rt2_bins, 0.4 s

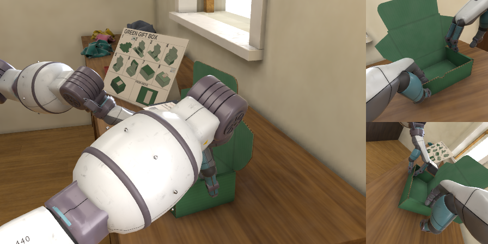R 680 -161 99, 20 3 -98, 16 99 6, 47, tips 21 24 153, 30 92 154, 6 92 154. L 582 34 51, 8 -26 -96, -100 -7 -7, 0, tips 21 -50 152, 29 -67 154, 5 -66 154. Base. Camera 407 -845 535, 28 88 -38, 95 -30 -1

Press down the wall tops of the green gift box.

0 128 128 120 128 128 128 152 128 128 128 128 129 128 128 128 128 128 128 128 128 128 128 255 128 128 128 128 128 128 128 128 128 128 128 128
